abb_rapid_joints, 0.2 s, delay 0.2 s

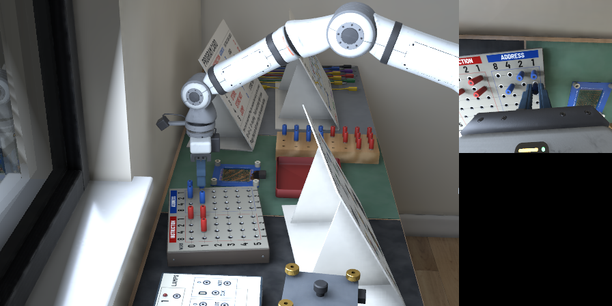R joints 17 66 56 0 57 -18, 745 -204 77, 0 0 -100, 3 -100 0, 12. Torso joints 512. Base. Camera 703 1344 880, -1 -90 -43, -100 2 0
MoveAbsJ [16.6,66.2,56.2,0.0,57.4,-18.1], vmax, fine, tool0;
g_MoveTo 11.7;
Set_torso [511.8];
Set_base [0.0,0.0,0.0];

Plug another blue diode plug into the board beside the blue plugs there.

MoveAbsJ [16.6,67.4,55.7,0.0,56.7,-18.1], vmax, fine, tool0;
g_MoveTo 0.0;
